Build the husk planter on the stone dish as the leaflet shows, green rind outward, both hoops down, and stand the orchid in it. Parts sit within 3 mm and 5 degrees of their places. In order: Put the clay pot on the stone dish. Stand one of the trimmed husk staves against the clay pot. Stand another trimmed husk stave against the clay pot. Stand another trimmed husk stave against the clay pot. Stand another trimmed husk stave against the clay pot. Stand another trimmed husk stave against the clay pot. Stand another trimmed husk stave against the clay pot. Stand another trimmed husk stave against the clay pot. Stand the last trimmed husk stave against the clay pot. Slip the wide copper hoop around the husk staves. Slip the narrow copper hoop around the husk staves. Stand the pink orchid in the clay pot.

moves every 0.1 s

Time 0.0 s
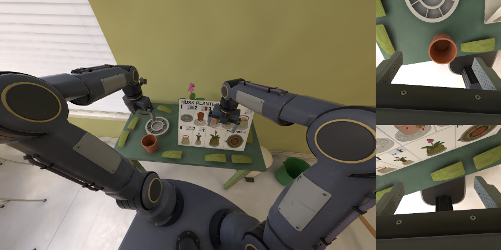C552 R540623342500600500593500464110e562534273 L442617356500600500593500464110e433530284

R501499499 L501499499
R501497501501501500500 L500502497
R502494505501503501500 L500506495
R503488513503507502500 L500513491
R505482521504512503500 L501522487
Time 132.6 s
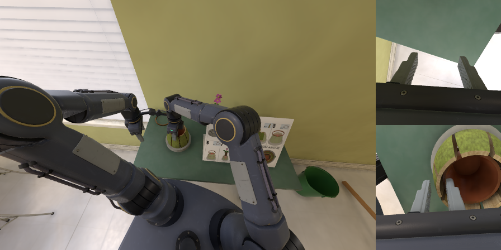C552 R481648344496599484520516597023e530560298 L438636340500600500516500401063e433529279

R500484498 L497500490
R499476495 L497499490
R497471491 L498499491
R495470485 L499499493
R494474482
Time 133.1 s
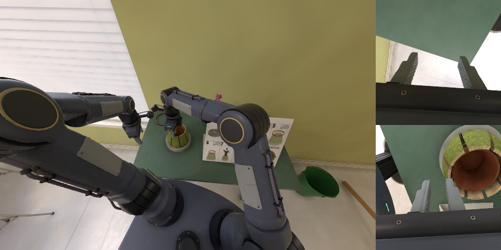C552 R479635340496599484520516597023e531554294 L437636337500600500516500401063e437527276

R495480484
R497487488
R499493493
R500497496
hold
hold
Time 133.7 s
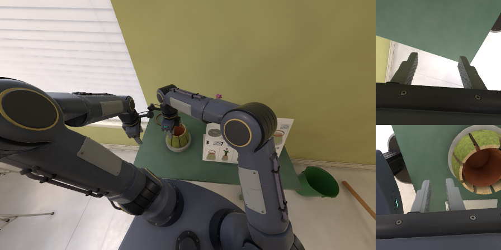C552 R478631336496599484520516597023e532550290 L437636337500600500516500401063e437527276

hold
B501496500
B503488500
B506477500
B509466500
B512456499
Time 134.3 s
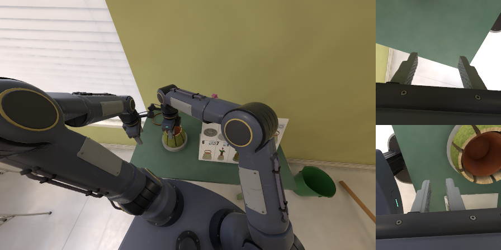C552 R479631336497599484520516597023e533550290 L438636337500600500516500401063e438527276

B514446499
B516440499
B517437500
B518434500
B518431499
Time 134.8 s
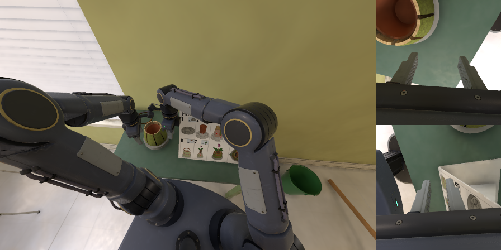C552 R478631336497599484520516597023e532550290 L437637337500600500516500401063e437527276

B517434499
B516438499
B515442500
B513451500
B511459500
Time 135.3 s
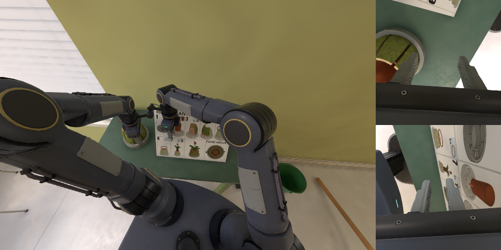C552 R478631336496599484520516597023e531550290 L437636337500600500516500401063e436527277

B508469499
B505480499
B503491500
hold
hold
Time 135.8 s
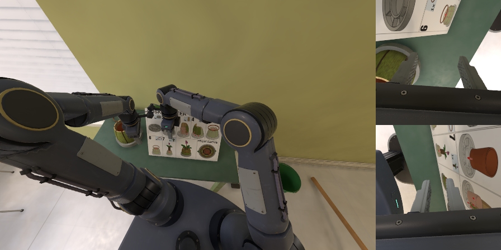C552 R478631336496599484520516597023e531550290 L437636337500600500516500401063e436527276

hold
hold
R506495499 L502494499
R510490501501501500517 L502487500500500500477
R519482503502501500500 L503475501
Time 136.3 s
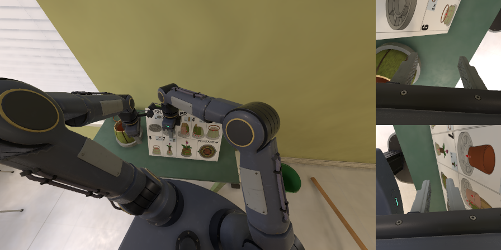C552 R480629336496599485521516597023e533549290 L437634337500600500516500401063e438527275

R527475504502502500500 L504465502
R535466505503503501500 L506455503
R539462506504503501500 L508450505500501500500
R540461506503502501500 L512454510500503500500
R541462508503503500500 L518459516500505499500
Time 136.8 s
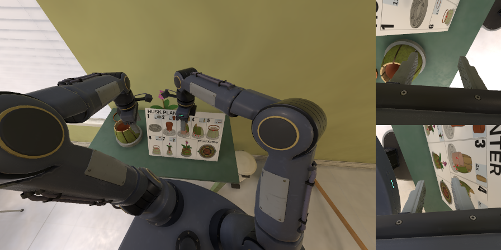C552 R497613340494599490524511596040e545540283 L440612340500600500515500401059e445525267

R540466513503503500500 L525467524499508498500
R539472517503502500500 L531474530499510498500
R536483526502501500500 L535480534499512498500
R533493534501501500500 L537484535500512498500
R531502542 L539489535500509498500e462526558
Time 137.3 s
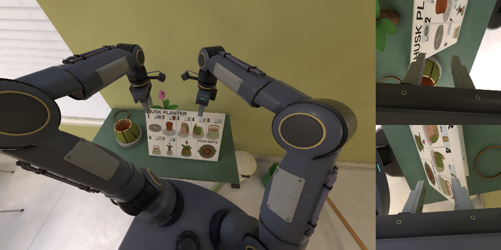C552 R516601351494600494528507596040e553541284 L456599356503600498497498400040e430530283

R531508545501500500500 L541496534500506499500
R530513544 L542503532
R530518539 L545509529501500500500
R530527533501499499500 L545513528501498500500
R528534526 L544514527501497500500
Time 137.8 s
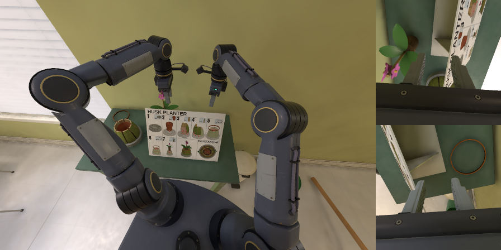C552 R531609372494600495527507596040e554556299 L478602372503600498493498400040e426544312

R528541520502499499500 L543518526
R528545515 L540522524
R528547510502500500500 L534529520500502500500
R527548507502501500500 L530536517500504499500e518526530
R527548504503503501500 L526542515501506498500e514527527
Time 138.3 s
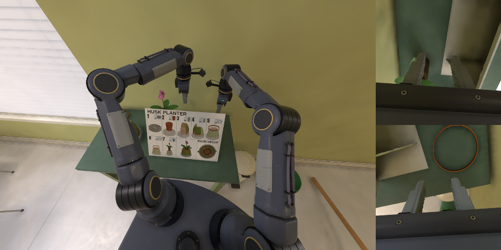C552 R545633380495600497527504596040e560565305 L497615384503600498492498400040e438556332

R527549503503504501500 L524546513501507498500e513527525
R528549502503504501500 L523548512501507499500e515528524
R527548502502503501500 L523547512501507499500
R524544502502503502500 L523547512501508498500
R520537501502503501500 L523547512500508498500
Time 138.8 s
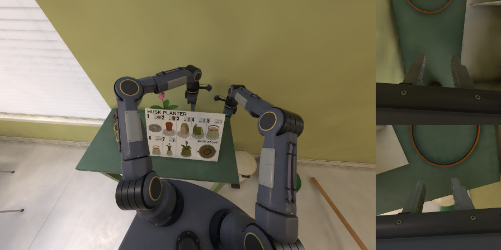C552 R559658382492600501533502594040e569573308 L509640391506600498479499402040e446570343

R515526501502502501500 L523548511500508498500
R509516500 L522547511501507499500
R504507499501501500500 L520541510501506499500
L517535509501505499500e519530510
L512524506501504499500e513524507
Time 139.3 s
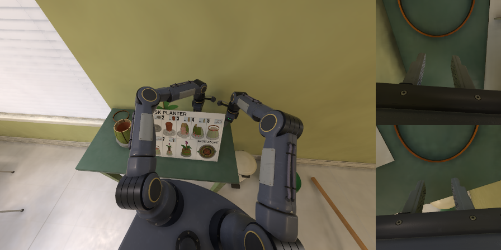C552 R563666383492600503535500594040e572576308 L520663397507600497467499406040e456586350

R500498499 L507515503501503499500
L503506501
hold
hold
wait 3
L500498499
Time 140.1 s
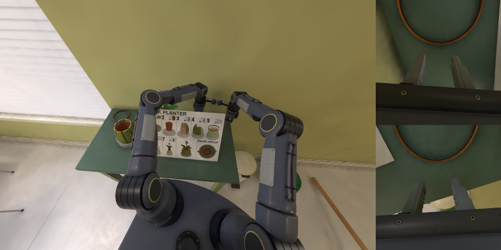C552 R563666383492600503535500594040e572576308 L522667398508600497465500406040e458589351

hold
hold
hold
R498503500 L500503499
R497508501 L500508500
R494515503 L500515501
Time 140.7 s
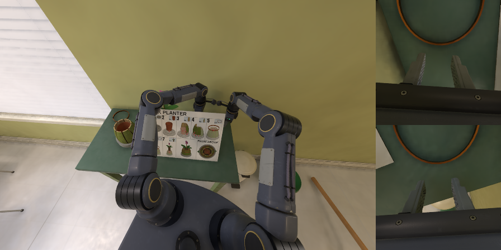C552 R563668383492600503535500594040e572577309 L522668399508600497465500406040e458590352

R493519504 L500519501
R494520503 L501519499
R496517501 L502516498
R497512500 L503511498
R496508500 L504506498
